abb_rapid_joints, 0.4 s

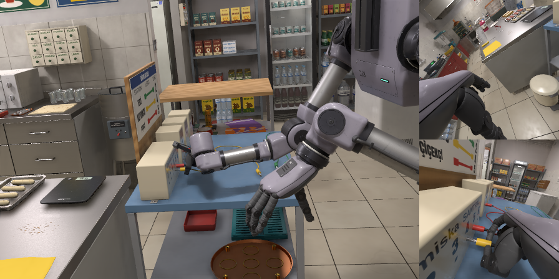R joints 27 -2 57 -55 -80 123, 591 -399 41, 38 -28 -88, -30 -94 16, 2, tips 18 34 108, 22 56 110, 5 46 62, -12 43 55, -28 40 51. L joints 3 52 129 -139 84 -150, 412 289 186, 0 0 -100, -100 0 0, 96, tips 15 12 123, 26 -105 124, 5 -106 125, -16 -106 122, -40 -102 103. Torso joints 527. Base. Camera 585 1001 596, -6 -95 -30, -99 9 -9
T_ROB_R: MoveAbsJ [27.3,-1.7,57.5,-54.5,-80.4,123.1], vmax, fine, tool0;
T_ROB_R: g_MoveTo 2.1;
T_ROB_R: Set_thumb [17.5,33.6,107.7];
T_ROB_R: Set_index [21.6,55.7,109.7];
T_ROB_R: Set_middle [5.0,45.6,62.0];
T_ROB_R: Set_ring [-11.8,42.9,55.5];
T_ROB_R: Set_little [-27.8,40.3,50.9];
T_ROB_L: MoveAbsJ [3.0,52.2,129.4,-138.7,83.7,-149.7], vmax, fine, tool0;
T_ROB_L: g_MoveTo 96.0;
T_ROB_L: Set_thumb [15.0,12.0,123.1];
T_ROB_L: Set_index [25.9,-105.4,124.4];
T_ROB_L: Set_middle [5.0,-106.2,125.3];
T_ROB_L: Set_ring [-16.1,-106.3,121.7];
T_ROB_L: Set_little [-39.7,-102.0,103.2];
Set_torso [527.4];
Set_base [0.0,0.0,0.0];

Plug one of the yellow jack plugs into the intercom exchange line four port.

T_ROB_R: MoveAbsJ [34.8,-1.5,45.3,-55.2,-80.0,129.0], vmax, fine, tool0;
T_ROB_R: g_MoveTo 0.0;
T_ROB_R: Set_thumb [17.7,49.9,99.7];
T_ROB_R: Set_index [20.6,39.7,98.6];
T_ROB_R: Set_middle [5.0,45.6,62.1];
T_ROB_R: Set_ring [-11.9,42.8,55.5];
T_ROB_R: Set_little [-27.7,41.1,50.1];
T_ROB_L: MoveAbsJ [3.4,51.8,129.1,-138.8,84.0,-150.1], vmax, fine, tool0;
Set_base [-0.1,0.0,0.0];
